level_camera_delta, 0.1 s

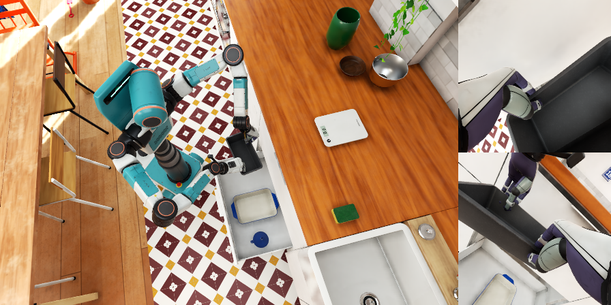R -13 1366 496, 24 96 12, 89 -27 36, 0, tips 15 41 121, 17 53 120, 4 52 124, -13 53 120, -27 63 107. L 44 1370 643, -30 94 -17, -89 -34 -31, 0, tips 15 -41 122, 21 -52 120, 4 -52 123, -13 -51 120, -28 -62 107. Camera 2014, -5 92 39, 100 5 0

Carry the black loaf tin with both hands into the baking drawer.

R503505489499503500500t508539474i503485494m502482490r502489495l500500500 L507504488500501499500t507458471i498521491m501516491r502509496l500500500
